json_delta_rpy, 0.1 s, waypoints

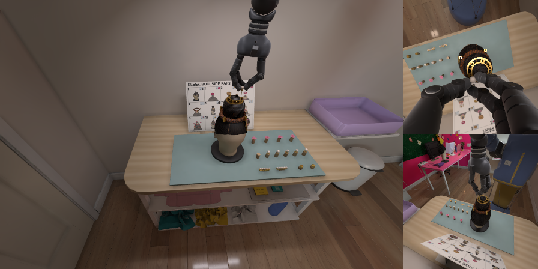R 768 -32 385, -2 6 -100, 8 99 6, 0, tips 0 -10 176, 15 17 178, -15 3 175. Base. Camera 139 13 658, 73 15 -66, 20 -98 0

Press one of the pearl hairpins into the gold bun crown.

{"arm": {"position": {"x": 0.9, "y": -2.9, "z": -6.4}, "rotation": {"roll": -0.1, "pitch": -0.1, "yaw": -0.1}, "thumb": {"thumb_x": 0.0, "thumb_y": 10.0, "thumb_z": -4.0}, "index": {"index_x": 0.0, "index_y": -17.0, "index_z": -7.0}, "middle": {"middle_x": 0.0, "middle_y": -2.8, "middle_z": -1.5}}, "base": {"forward": 0.0, "left": -0.3, "turn_left": 0.0}}
